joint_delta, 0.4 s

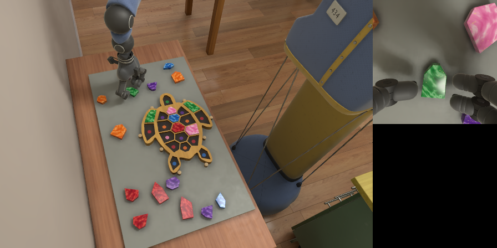R joints 98 47 -126 101 -62 1 -75, 724 -367 893, -3 -1 -100, -79 -61 3, 41, tips 0 -33 159, 15 31 160, -15 31 160. Torso joints 826. Camera 886 384 1813, -28 -46 -84, -91 42 8

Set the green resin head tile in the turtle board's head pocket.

R474506527495489482488499t500500500i500500500m500500500 T498
